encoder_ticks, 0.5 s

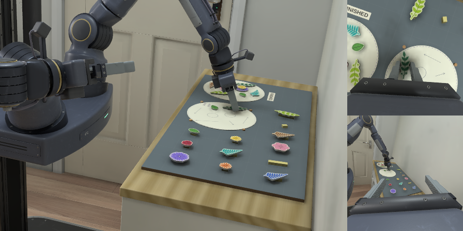R joints -65 -60 -71 100 6 71 78, 353 -372 307, 51 86 -7, 81 -45 38, 110. L joints -8 36 -18 106 -40 20 43, 532 267 27, 37 10 -93, 26 -97 0, 27. Torso joints 458. Base. Camera 724 -1320 653, -22 89 -39, 96 27 8
1313,1367,1244,3184,2121,2853,2936,110,1952,2454,1847,3251,1596,2271,2536,27,458,0,0,2048

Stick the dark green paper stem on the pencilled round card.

1313,1367,1244,3184,2121,2853,2936,110,1951,2455,1847,3250,1596,2271,2536,31,458,0,0,2048
